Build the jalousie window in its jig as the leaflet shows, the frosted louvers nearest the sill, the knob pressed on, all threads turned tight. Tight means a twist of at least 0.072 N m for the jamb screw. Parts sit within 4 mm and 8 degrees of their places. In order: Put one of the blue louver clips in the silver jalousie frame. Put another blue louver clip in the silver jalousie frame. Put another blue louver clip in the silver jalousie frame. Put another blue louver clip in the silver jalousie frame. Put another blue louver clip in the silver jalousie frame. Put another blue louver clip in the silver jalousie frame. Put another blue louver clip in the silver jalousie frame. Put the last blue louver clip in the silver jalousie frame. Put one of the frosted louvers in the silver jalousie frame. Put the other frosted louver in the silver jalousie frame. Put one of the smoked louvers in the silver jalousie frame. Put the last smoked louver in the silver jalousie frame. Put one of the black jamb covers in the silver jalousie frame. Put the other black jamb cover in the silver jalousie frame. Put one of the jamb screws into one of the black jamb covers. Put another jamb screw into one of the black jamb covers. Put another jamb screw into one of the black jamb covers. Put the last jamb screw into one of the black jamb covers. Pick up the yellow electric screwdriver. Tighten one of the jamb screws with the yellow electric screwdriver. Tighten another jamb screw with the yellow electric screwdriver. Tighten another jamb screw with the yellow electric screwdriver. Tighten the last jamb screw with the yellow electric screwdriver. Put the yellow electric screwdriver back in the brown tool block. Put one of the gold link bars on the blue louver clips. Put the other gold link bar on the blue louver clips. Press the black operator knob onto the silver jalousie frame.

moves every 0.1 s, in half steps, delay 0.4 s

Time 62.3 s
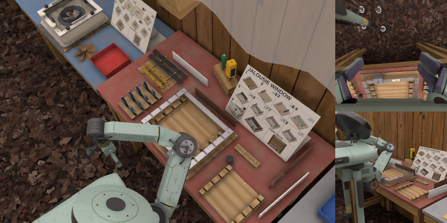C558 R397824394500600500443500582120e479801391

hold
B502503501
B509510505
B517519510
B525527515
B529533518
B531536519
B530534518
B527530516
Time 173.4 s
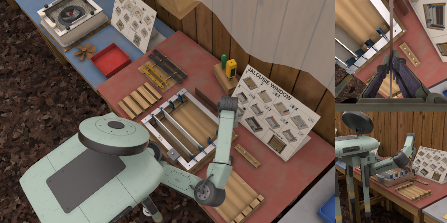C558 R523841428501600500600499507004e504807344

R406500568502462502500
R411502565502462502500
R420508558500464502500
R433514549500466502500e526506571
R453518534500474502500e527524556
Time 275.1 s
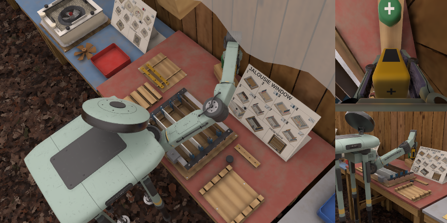C558 R541844519499600500594501535041e515807435

R497406496
R487412480
R471432460
R462462443
R460486440
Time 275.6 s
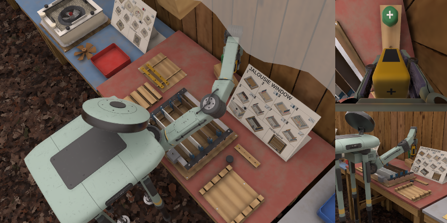C558 R541833519499600501594501535041e512804438

R468498451
R476500467
R487500484
hold
hold
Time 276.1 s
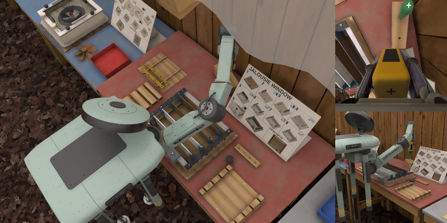C558 R533821505500600501593500536041e511795425

hold
R500498500 B499499500
B496494500
B493486500
B489478500
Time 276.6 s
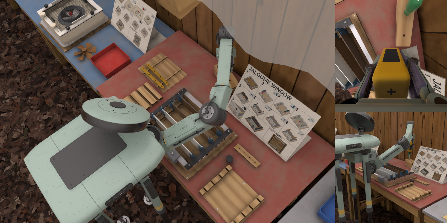C558 R531821503499600500593501535041e511795422

B486472500
B484468501
B482464501
B480460501
B480459500
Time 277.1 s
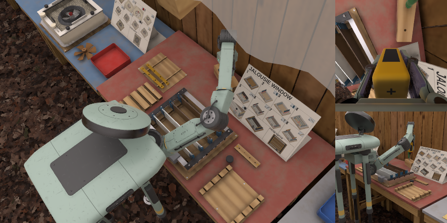C558 R533822494499600500594501535041e513795413

B480461500
B481463501
B483465501
B485470500
B488477500
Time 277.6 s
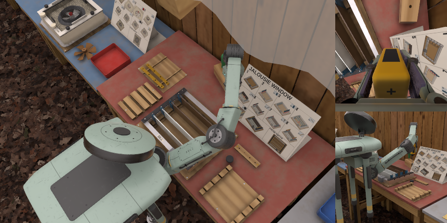C558 R538821472499600501593501536041e518795391

B491483500
B495490500
hold
hold
hold
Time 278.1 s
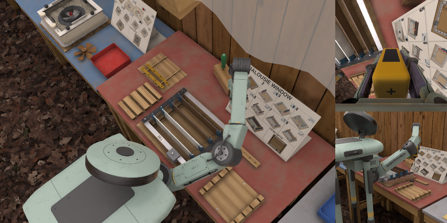C558 R541821456499600501593501536041e522795375

hold
hold
hold
hold
R486502478
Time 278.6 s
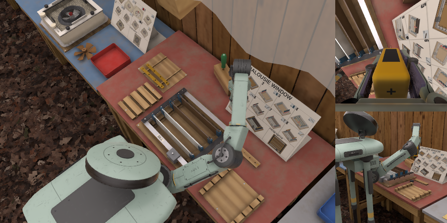C558 R542822455499600500593501536041e522795374

R472506454
R461510435e517518428
R456514432500500500500e517526430
R467522447498500500500
R481520469
R492512487
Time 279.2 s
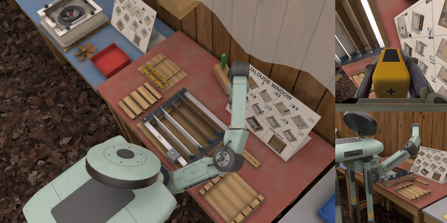C558 R538823449500600501593500536041e523796364

R497504496
hold
hold
hold
R500502500
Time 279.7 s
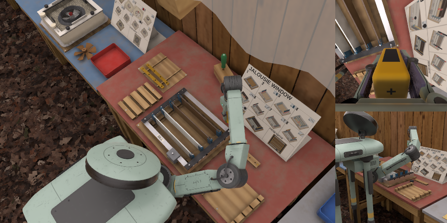C558 R532827439500600500593500536041e525799355

R500508500
R500512500
R500512500
R500512500
R498512500500500500500
R500514500
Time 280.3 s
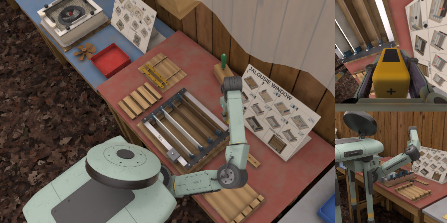C558 R532829439500600500593500536041e525800355

hold
R502512500
hold
hold
hold
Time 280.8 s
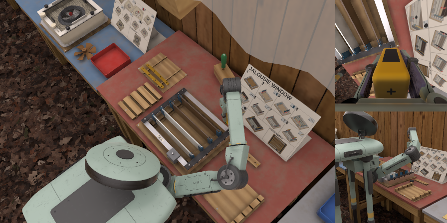C558 R532830439501600500593499536041e525800355

hold
R500512500
hold
hold
hold
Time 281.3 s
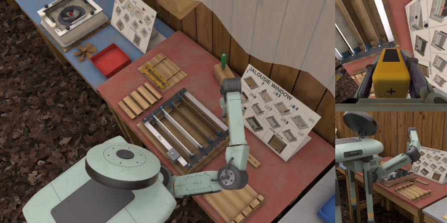C558 R532830439501600500593499536041e525800354

R500512500
hold
hold
hold
R502512500
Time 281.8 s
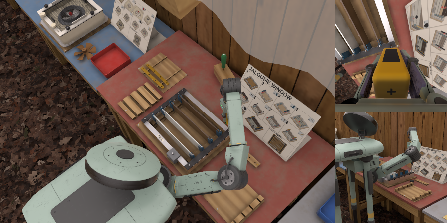C558 R532830439501600500593499536041e525800354

hold
R500512502
R500512502
hold
hold
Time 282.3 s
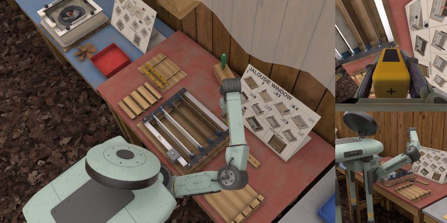C558 R532831439501600500593499536041e525800354

R500512500
hold
R500512500
hold
R502512500
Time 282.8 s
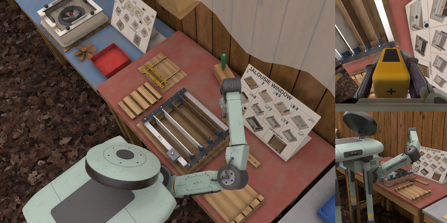C558 R532831439501600500593499536041e526801355

hold
R500514500
hold
hold
hold
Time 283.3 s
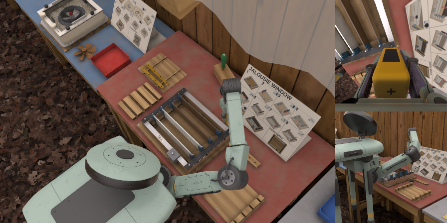C558 R532831439501600500593499536041e526801354

hold
hold
hold
R502512500
hold
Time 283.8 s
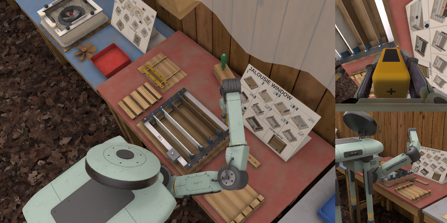C558 R532831439501600500593499537041e526801354

hold
hold
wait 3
R500510500500500502500
R500504500500496502500
R500482500
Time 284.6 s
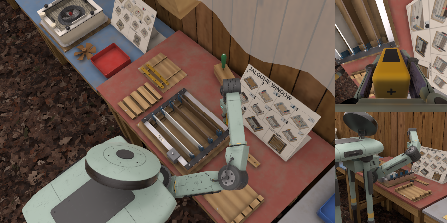C558 R532831439501600500593499537041e526801354

R495454497
R472430478
R449432458
R431456440498502500500
R420480432
R413498429
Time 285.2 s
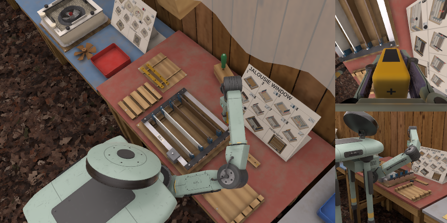C558 R531825439500600501592500539041e525800355

R413504429500502502500
R413508427
R415510429498502502500
R413512427e485512448
R413514429e488516453
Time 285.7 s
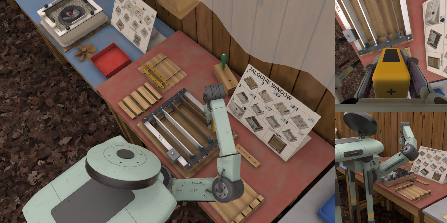C558 R509818420501600501593499538041e518795338

R420520434498502502500e491520459
R434526446e497522468
R455530461e491514469
R476528478e490506475
R489516492
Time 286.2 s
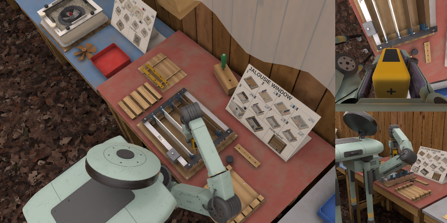C558 R488821403501600501593499537041e515797326

hold
hold
hold
R502502498
R502506498
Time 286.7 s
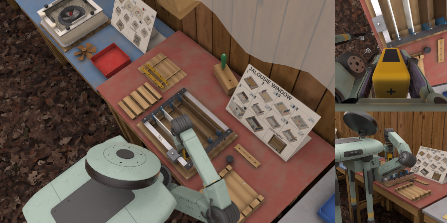C558 R480828396500600500593500536041e513801319

R502510498
R502510500
R500510500
R500510500
R500512498
hold
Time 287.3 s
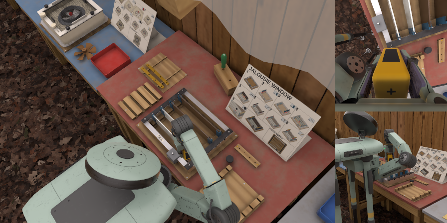C558 R480829396500600500593500536041e513802319

R500512500498500500500
hold
R500510500
hold
hold
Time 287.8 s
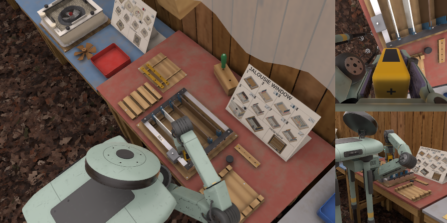C558 R480830395500600501593500536041e514802318

hold
hold
R500510500
hold
hold
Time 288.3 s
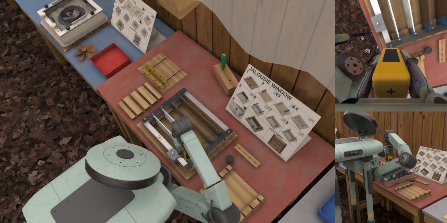C558 R480830396500600500593500536041e514802318

R500510500
hold
R500510498
hold
R500510500
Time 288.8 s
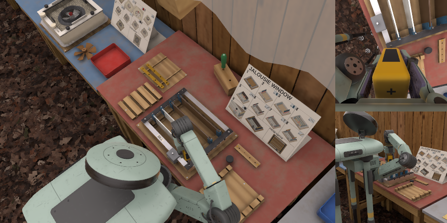C558 R480830396500600500593500536041e514802318

R500510500
hold
hold
R500510500
hold
